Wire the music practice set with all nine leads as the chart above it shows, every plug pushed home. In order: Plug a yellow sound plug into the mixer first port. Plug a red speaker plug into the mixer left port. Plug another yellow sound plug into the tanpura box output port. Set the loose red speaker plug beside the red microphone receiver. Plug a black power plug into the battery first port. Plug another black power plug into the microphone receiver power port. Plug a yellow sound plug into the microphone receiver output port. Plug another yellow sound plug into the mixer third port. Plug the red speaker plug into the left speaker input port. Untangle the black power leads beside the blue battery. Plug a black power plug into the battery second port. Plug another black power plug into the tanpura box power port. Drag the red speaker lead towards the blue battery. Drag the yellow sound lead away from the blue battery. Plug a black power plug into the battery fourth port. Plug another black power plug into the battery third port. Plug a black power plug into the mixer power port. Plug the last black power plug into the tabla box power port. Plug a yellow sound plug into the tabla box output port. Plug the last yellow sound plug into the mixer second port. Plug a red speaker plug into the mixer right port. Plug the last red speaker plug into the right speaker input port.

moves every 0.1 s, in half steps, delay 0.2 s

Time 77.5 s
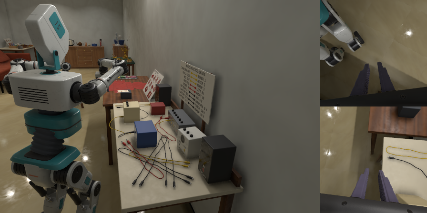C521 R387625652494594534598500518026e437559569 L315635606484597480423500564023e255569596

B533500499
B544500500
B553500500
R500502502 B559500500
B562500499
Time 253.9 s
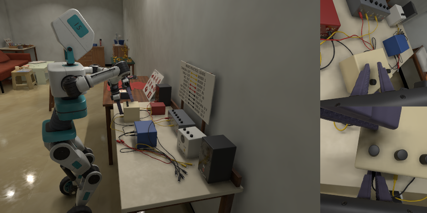C521 R424664625521598505521500402010e440560564 L446636630536563431495428431022e351591701

hold
R498500498500502500512
hold
hold
hold
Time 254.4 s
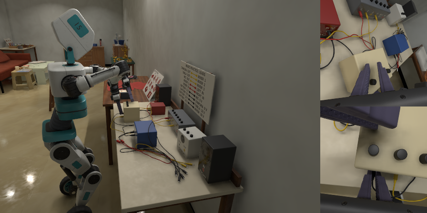C521 R424664625521598505520501402010e440560564 L446636630535563431495427432021e352591701

hold
hold
R496488498 L498508500502500504500
R490464495 L498482500
R492436481 L496460504508500503500e504464502
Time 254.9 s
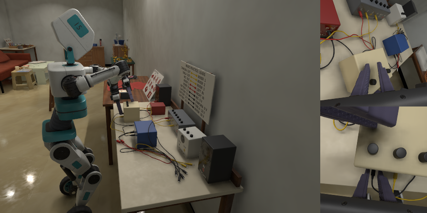C521 R423663624521598505520500402022e439559564 L446636629535563431496427431022e352591701

R498412456500502500500 L497450514516498501500e502444504
R510402437500506498500 L497474530536494503500e508430497
R524406426498508498500 L496506551559490507500
R550422429498508498500 L496522567573488508500
R581442441500506498500e512480405 L495528575579486507500
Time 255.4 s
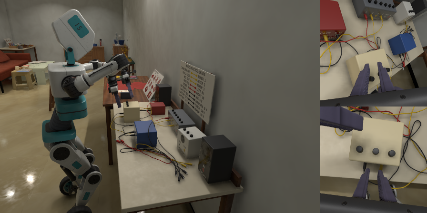C521 R424640612523597504517501401022e441545547 L445630636535581452501449414023e354576700

R607464460500506498500e513498423 L496522567569488504500
R619486479498506498500e516516450 L496514547548492502500
R624504495498506498500e516528475 L498510528526496502500
R627512503500506498500e515530491 L499504512510498501500
R623514505500506496500
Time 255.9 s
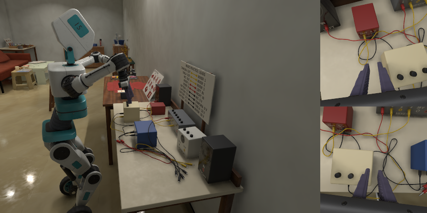C521 R453631602524597503512500401022e445546528 L444635651534594503510499401023e361561693

R617514508
R597514507500502496500
R567510506
R537504505
R514502503
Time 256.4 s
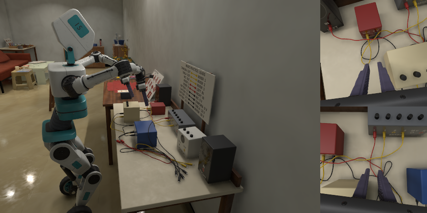C521 R479635603525597502509500400022e448553530 L444635651534594504511500401023e361561693

hold
hold
hold
R500500500500502500500 B496500500
B485500500
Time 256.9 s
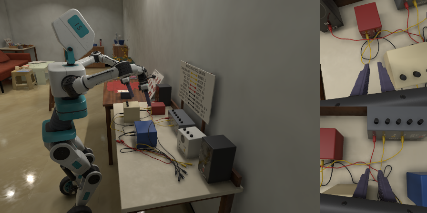C521 R482635604526597502509500400022e448554531 L444635651534594503511500401023e361561693

B470500500
B456500500
B447500500
B444500500
B447500500
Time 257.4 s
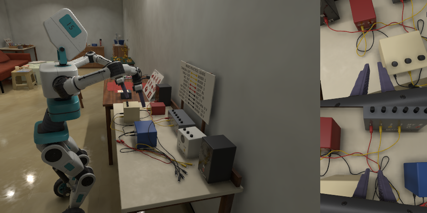C521 R469635597525597502508500400022e438554525 L431635644534594503511500401023e351561687

B455500500
B467500499
B483500499
L504504502 B496500498
B502500491
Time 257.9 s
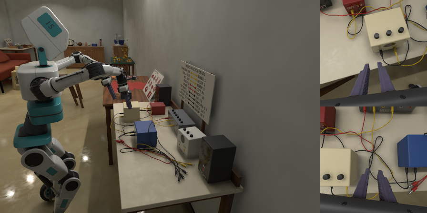C521 R447635584526597502508500400022e413554512 L409634632535594504511500401023e326561674

B502500479
R500498496 B500500467
L500498496 B499500457
B499500449
B500500441
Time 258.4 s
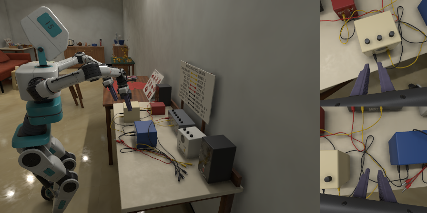C521 R450635571526597499498500400022e410554501 L417635622534594500501500400023e338561671

R500500498 B500500434
L502500498 B500500429
B499500425
B500500423
B500500423
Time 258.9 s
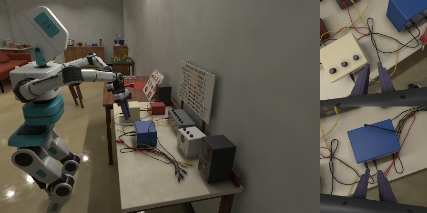C521 R450635532525597493473500404022e392554475 L431635590533594491476500403023e367561658

B500500424
B500500427
B500500431
B500500437
B500500444
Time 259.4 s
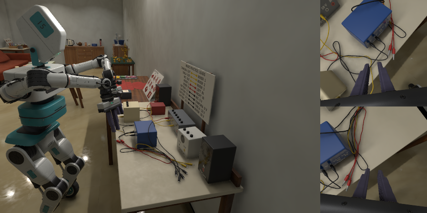C521 R437635491522597486447500415022e366554453 L436635552529594482449500414023e394561635

L500500502 B500500453
B500500462
R502500502 L500500502 B500500472
B500500483
R502500504 L500500504 B501500494
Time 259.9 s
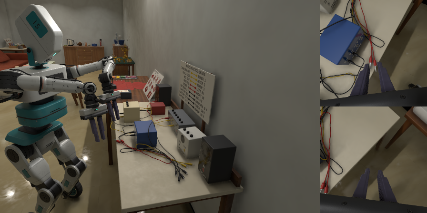C521 R426635470519597483434500425022e351554444 L434635530526594478436500423023e405561620

R500500502 B507500503
B518500508
B531500512
B543501516
B551501520
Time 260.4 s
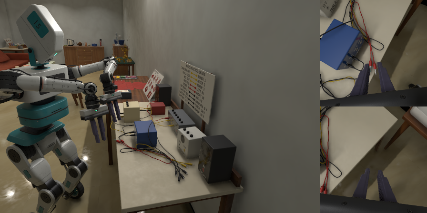C521 R430635469520597483433500425022e352554443 L438634529527594478436500423023e409561618

R504502502 B557501523
B561501525
B563502525
B562502525
B559501523
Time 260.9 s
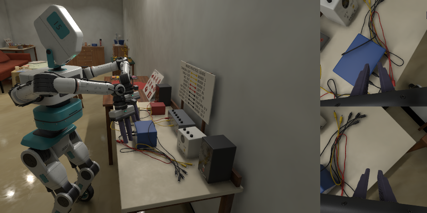C521 R467635471521597485440500420022e388554439 L469635532528594480442500418023e431561618

B553501521
B544501518
R496498500 B534500514
B523500509
B511500504
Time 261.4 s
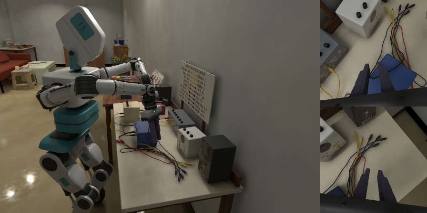C521 R501635477521597486447500415022e428554439 L499635538529594482449499414023e455561620

hold
hold
hold
hold
hold
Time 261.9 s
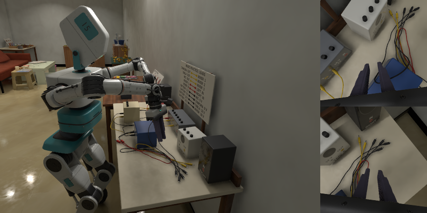C521 R505635478522597486448500415022e435554439 L502635538530594483450500413023e460561621

hold
R506526501500500500492
R514556505500502502500
R523588508502504504500
R527602512e533556527
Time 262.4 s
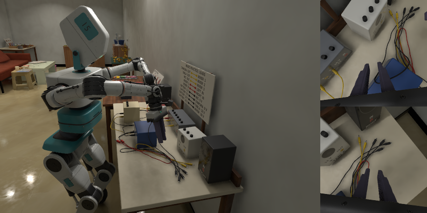C521 R506639478522597486447500415021e436555439 L503635538530594483450500413023e460561621

R523588508502502502500e524544526
R515558507e516530519
R506526503e507518505
R502506500e502506500
R500500500
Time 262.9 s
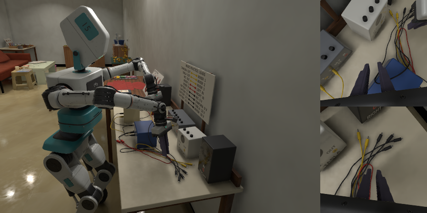C521 R512660480519597487445500416014e443568445 L503635538530594483450500413023e460561621

hold
hold
hold
R498518502
R494536505
R494544505
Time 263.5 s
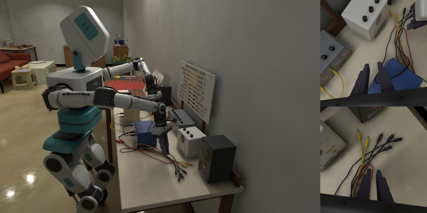C521 R512660480519597488445500416014e443568445 L503635538530594483450500413023e460561621

R494542503
R498536500
R500528500
R500516500
hold
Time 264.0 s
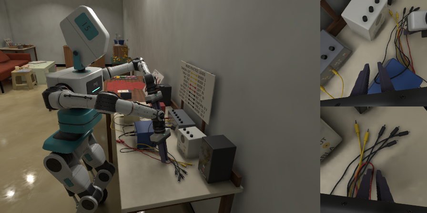C521 R511671481519597488445500416014e444574446 L503635538530594483450500413023e460561621

hold
hold
R500498500500500500485
hold
R500500500
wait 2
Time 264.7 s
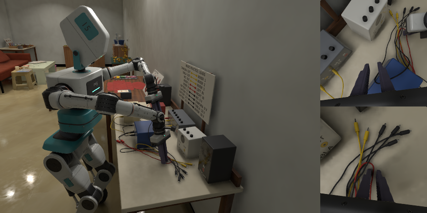C521 R510672481519597488445500416014e445575446 L503635538530594483450500413023e460561621

hold
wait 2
R497498492500502500500
R488494479500504500500e493484487
R481494468500508500500e486482475
R477494462500510500500
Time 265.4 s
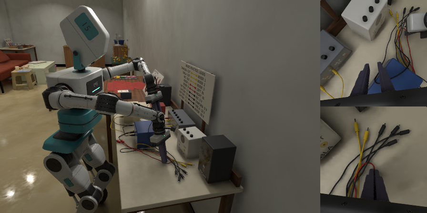C521 R510672480519597487445500417002e444574445 L503635538530594483450500413023e460561621

R474496456500512502500
R474496456500514502500
R472496456500514500500
R472496456500514500500
R474496456500514502500e475504462
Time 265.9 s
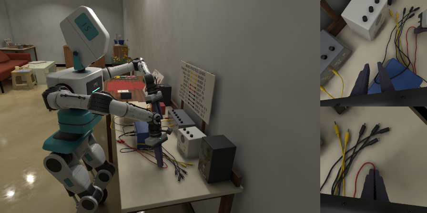C521 R504671470517597486437500422002e439572437 L503635538530594483450500413023e460561621

R474496456500512502500e475510462
R474498460500512500500e475502468
R479498466498510500500
R486498475498508500500
R495498488
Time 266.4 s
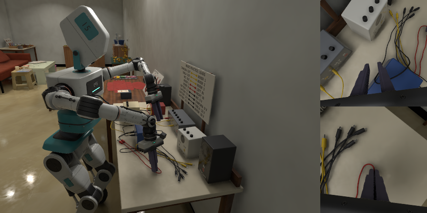C521 R497670458516597484428500431002e432572427 L503635538530594483450500413023e460561621

hold
hold
hold
R502490498500498500500
R502478496500496498500
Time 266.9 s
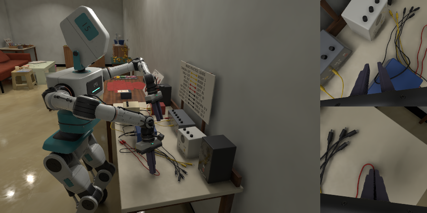C521 R495670455515597483425500433002e431571425 L503635538530594483450500413023e460561621

R504464496498494498500
R505456493496492498500
R505452493496492496500
R505450492498492496500
R507440489496490496500e483468493
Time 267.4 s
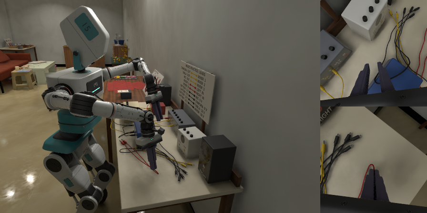C521 R496661453518597482429500430002e428568424 L503635538530594483450500413023e460561621

R509428489496488496500e481464494
R509416489495486494500e477468490
R511408485493484495500e473468488
R513404483493484493500e473464492
R513404483493484493500
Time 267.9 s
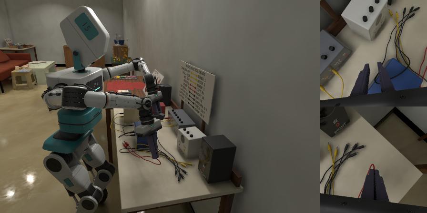C521 R498641450525595481438500422002e423560421 L503635538530594483450500413023e460561621

R515404483491484493500
R518404478491484493500
R520406476491484493500e482472502
R520408474489484493500e484470505
R522406472489486493500e489474507
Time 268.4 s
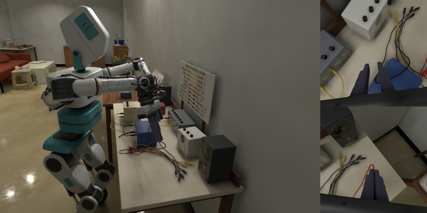C521 R502615445535591479451499413002e416552419 L503635538530594483450500413023e460561621

R526408472489486493500e491476509
R527410467487486491500e493476511
R529408465487486491500
R529410463485488491500
R533412461485488489500
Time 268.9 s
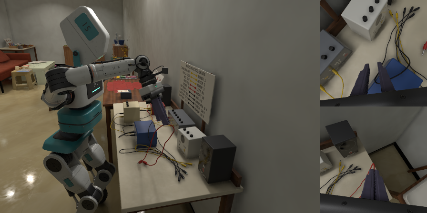C521 R509589437544586475464492407002e413545421 L503635538530594483450500413023e460561621

R533412461485488489500
R531414461485488489500e502478518
R529424465487490489500e502480518
R526436472489492491500e503486516
R522446476491492493500e505490514
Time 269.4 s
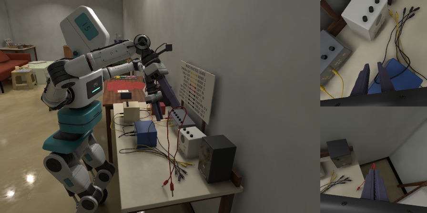C521 R518563425556578470474482405002e413539426 L503635538530594483450500413023e460561621

R518452478493494493500e505490512
R516456480493494493500
R515458483493494495500
R513468487496496496500
R509480491496498496500
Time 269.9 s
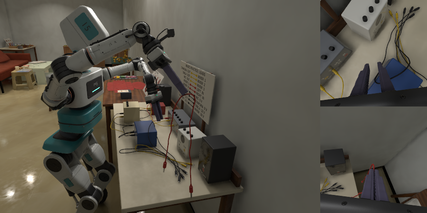C521 R523551420562572469479477405002e415537429 L503635538530594483450500413023e460561621

R504490496
hold
hold
hold
hold
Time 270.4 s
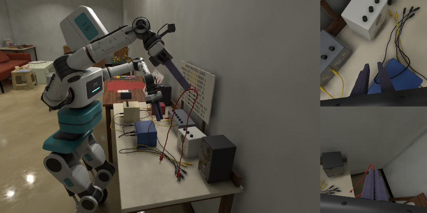C521 R524547418563571468480475405002e416536431 L503635538530594483450500413023e460561621

hold
hold
hold
hold
hold
